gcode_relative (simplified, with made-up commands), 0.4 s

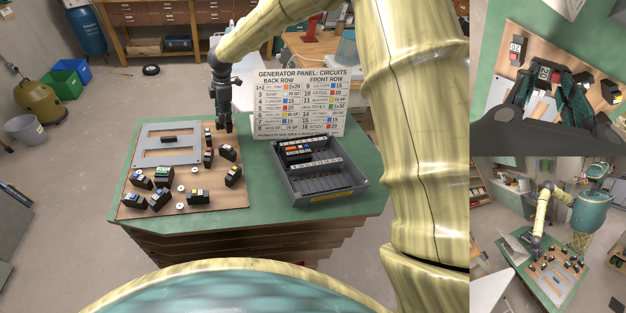R 839 32 1029, 0 0 -100, -96 -27 0, 41. Base. Head -1 48. Camera 129 -1 1566, 67 -1 -74, -2 -100 0

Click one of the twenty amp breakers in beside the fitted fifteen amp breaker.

G91 G1 X-11.2 Y-35.8 Z30.3 A0.1 B0.0 C16.7 S31.3
